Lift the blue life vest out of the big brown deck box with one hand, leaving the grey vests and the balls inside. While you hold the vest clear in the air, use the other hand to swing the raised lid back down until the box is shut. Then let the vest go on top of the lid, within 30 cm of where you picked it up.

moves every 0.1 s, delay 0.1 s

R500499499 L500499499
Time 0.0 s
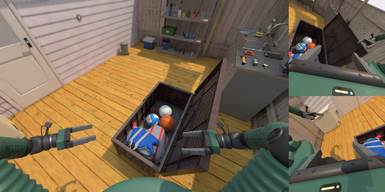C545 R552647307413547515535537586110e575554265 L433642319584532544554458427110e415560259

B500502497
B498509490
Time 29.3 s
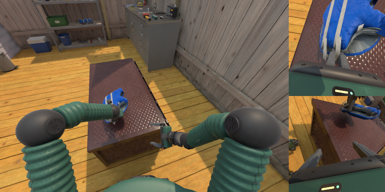C545 R513677334438565545498441581110e562559279 L448679366479587545596509528012e437567283

L518520499498501500500
L515518499497501499500
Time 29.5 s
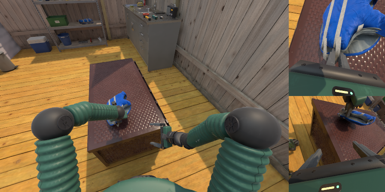C545 R513677333438565545498441581110e562559279 L453686366479588542596510528012e439571288

L514520498496500498500
L512521499495499498500
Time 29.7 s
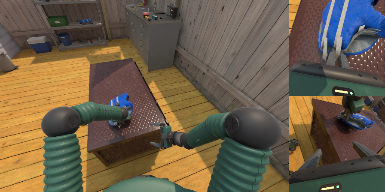C545 R513677334438564545498441581110e562559279 L456691366478589540596512527012e441576293

L511520500495499499500
L512517500496500499500
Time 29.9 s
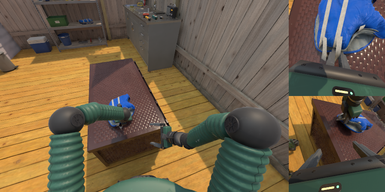C545 R513677334438564545498441581110e562559279 L458695366478591537596512527013e441578295

L509513500498499499500
L506507500
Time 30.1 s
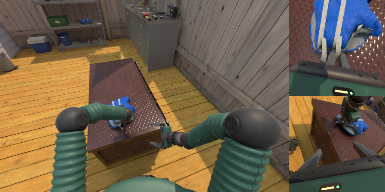C545 R513677334438564545498441581110e562559279 L461700366479592533596513527012e443583298

hold
L500498499500500500500
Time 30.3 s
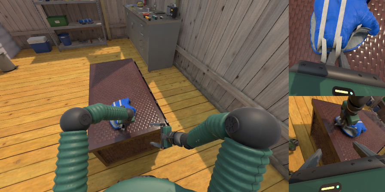C545 R513677333438564545498441581110e562559279 L463701366479592532596512527012e443584298

hold
hold
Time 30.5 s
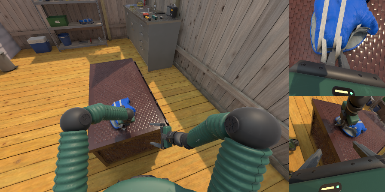C545 R513677334438564545498441581110e562559279 L463701366479592533596512527011e443584298

hold
hold
R499499499
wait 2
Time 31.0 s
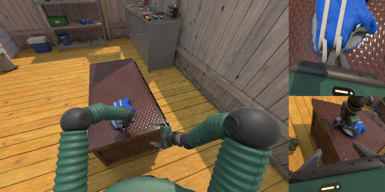C545 R513677334438564545498441581110e562559279 L463701366479592532596512527011e443584299

hold
L501498499500500500540
L502498500500500500540
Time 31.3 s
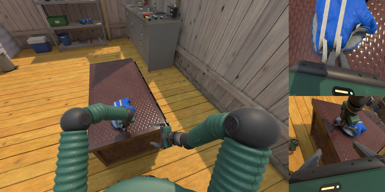C545 R513677333438564545498441581110e562559279 L463701366479592532596512527011e443584299

L502498500500500500540
L503497500500500500532
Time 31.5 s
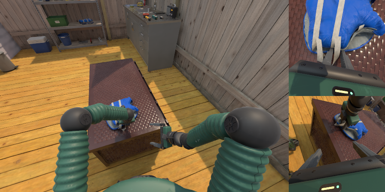C545 R513677334438564545498441581110e562559279 L463701366479592532596512527033e443584299

L504489496
L505479492
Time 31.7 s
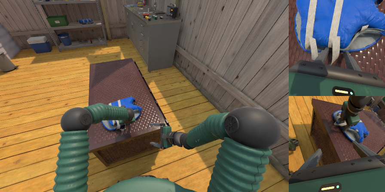C545 R513677333438564545498441581110e562559279 L464701366479592532596512527065e444583298

L505471490
L503468488501499500500
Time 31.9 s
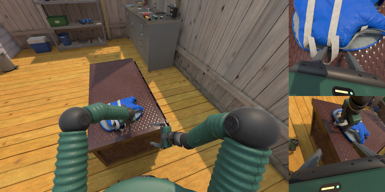C545 R512677333438564545498441581110e562559279 L465697365479592533596512526065e444581297

L499464485504499498500
L495460484507498497500
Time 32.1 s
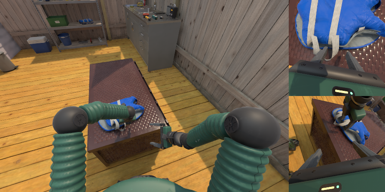C545 R512677334438564545498441581110e562559279 L466691363479592533596512527065e443576293

L492457483509498496500
L490459483509498496500
